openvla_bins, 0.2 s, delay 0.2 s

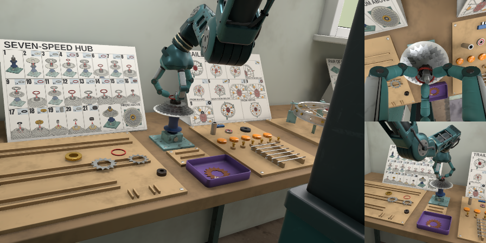R -21 -71 925, -5 93 35, 98 11 -16, 35, tips 0 -26 136, 22 13 136, -22 13 136. Base. Camera 367, 11 -94 -32

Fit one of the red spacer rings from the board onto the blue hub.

128 131 129 126 128 128 34 128 128 128 128 128 128 128 128 128 128 128 128
